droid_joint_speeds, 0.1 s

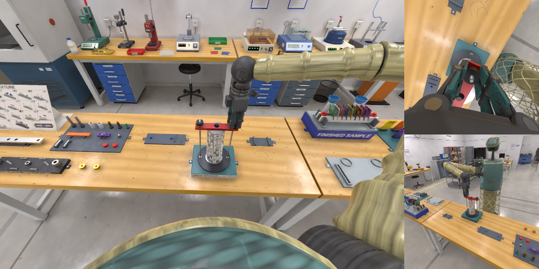R joints 129 61 52 124 -76 -78 156, 594 -293 316, 0 0 -100, -98 18 0, 26. Torso joints 713. Base. Head -15 46. Camera 128 -21 782, 67 -18 -72, -26 -97 0

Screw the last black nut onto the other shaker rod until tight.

[0.00, 0.00, 0.00, 0.00, 0.00, 0.00, 0.01, 0.62, 0.000, 0.000, 0.000, 0.00, 0.00, 0.00]
